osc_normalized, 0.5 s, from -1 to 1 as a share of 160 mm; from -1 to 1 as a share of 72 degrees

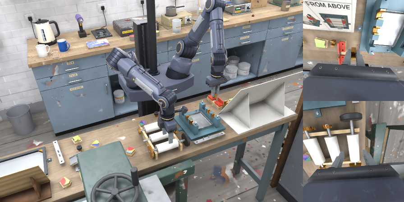R 585 -185 103, -1 0 -100, 100 0 -1, 59. L 394 214 127, -1 1 -100, 0 -100 -1, 14. Base. Camera 1437 -579 964, -77 29 -57, 38 92 -5

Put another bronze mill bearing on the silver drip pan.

[0.004, -0.018, -0.007, 0.000, 0.000, 0.000, -0.08, 0.123, -0.415, -0.068, 0.000, 0.000, 0.000, 0.99, 0.000, 0.000, 0.000]
